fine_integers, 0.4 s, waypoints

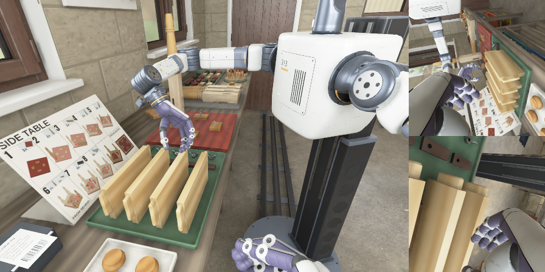R 493 -14 943, 16 73 -67, -88 -21 -43, 36, tips 15 22 124, 21 72 125, 4 72 125, -12 73 122, -27 75 109. L 471 463 1022, 67 -53 -53, 58 81 -7, 73, tips 15 -3 125, 21 -91 126, 4 -91 126, -12 -91 122, -27 -91 109. Base. Camera 524 562 1284, -19 -86 -47, -97 23 -3
49260,-1386,94276,-19472,12775,3773,3556,1514,2162,12403,2096,7214,12517,409,7222,12518,-1243,7308,12173,-2741,7499,10883,47061,46338,102153,6281,20668,-4360,7266,1487,-301,12451,2107,-9060,12555,409,-9075,12551,-1237,-9053,12157,-2720,-9066,10869,0,0,0

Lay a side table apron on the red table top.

46316,3240,93333,-19548,18162,3985,3525,1528,2149,12403,2094,7249,12499,405,7300,12490,-1246,7300,12175,-2739,7483,10883,47047,46368,102156,6278,20662,-4368,7247,1493,-312,12469,2106,-9041,12556,411,-9068,12555,-1234,-9066,12155,-2730,-9167,10890,-2,-6,0
